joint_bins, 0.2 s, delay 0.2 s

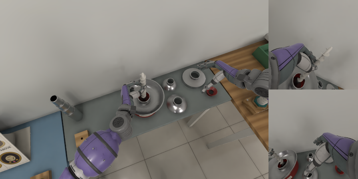R joints 126 50 -71 90 -101 58 -111, 669 -149 268, 14 63 -76, 98 -22 0, 96, tips 15 -12 123, 21 106 124, 4 106 125, -13 107 122. L joints 131 49 -100 101 25 -33 152, 703 97 235, 48 -80 -36, -85 -52 1, 6, tips 15 -35 125, 24 -56 126, 6 -56 125, -10 -41 59. Torso joints 284. Base. Camera 377 139 825, 47 -1 -88, -16 -98 -8

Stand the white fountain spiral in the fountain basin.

128 128 128 128 128 128 128 255 128 128 128 128 128 128 128 128 128 128 128 128 128 128 128 128 128 128 128 22 128 130 128 128 126 128 128 126 128 128 128 128 128 128 128 128
